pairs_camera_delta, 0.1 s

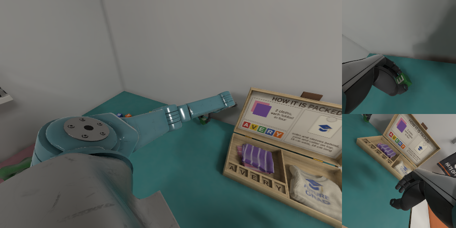R 390 353 266, 0 78 63, 53 -53 66, 31, tips 15 24 124, 21 70 125, 4 70 126. L 198 32 765, 0 78 63, 50 54 -67, 28, tips 15 -26 124, 21 -68 125, 4 -69 125. Base. Head 57 39. Camera 1340, 0 -78 -63

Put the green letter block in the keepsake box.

R: position x=+0 y=+0 z=+0 thumb thumb_x=+0 thumb_y=+0 thumb_z=+0 index index_x=+0 index_y=+0 index_z=+0 middle middle_x=+0 middle_y=-1 middle_z=+0 | L: position x=+1 y=-5 z=-23 rotation rx=-0.5 ry=+5.5 rz=+4.4 grip=-15 thumb thumb_x=+1 thumb_y=-11 thumb_z=-3 index index_x=+0 index_y=+8 index_z=-2 middle middle_x=+0 middle_y=+4 middle_z=-1 | base forward=+0 left=+0 turn_left=+0.0 | head pan=-0.1 tilt=+0.0
